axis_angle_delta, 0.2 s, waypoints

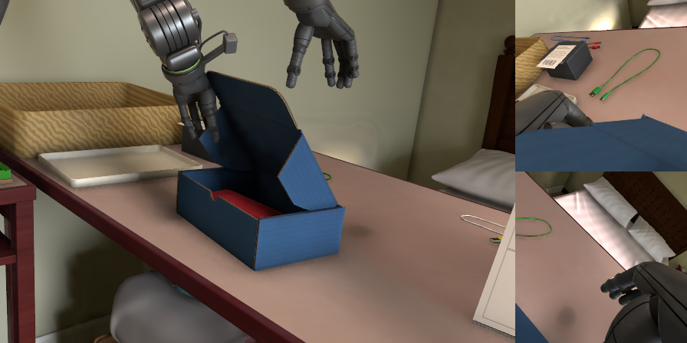R 553 -46 1045, 0 0 -100, 99 13 0, 81, tips 13 -10 103, 18 88 105, 3 90 105, -10 90 102, -23 87 86. L 499 113 934, 25 -28 -93, -58 -81 9, 0, tips 12 -31 105, 14 -45 106, 4 -42 103, -10 -37 102, -23 -40 92. Base. Camera -1 -614 1124, 61 74 -27, 79 -61 10

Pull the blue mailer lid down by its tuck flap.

right position: -2.2 1.3 -1.1; rotation: 0.00 0.03 1.00 2.0; gripper: 8.0; thumb: 0.0 0.0 0.0; index: 0.0 0.1 -0.1; middle: 0.0 0.0 0.0; ring: 0.0 -0.1 0.0; little: 0.0 0.1 -0.1
left position: 0.0 0.0 -0.2; rotation: -0.19 0.80 -0.57 0.6; thumb: -0.2 -1.4 -0.5; index: 0.2 1.6 -0.7; middle: 0.0 0.0 0.0; ring: 0.0 0.0 0.0; little: 0.0 0.0 0.0
base: 0.0 0.0 0.0
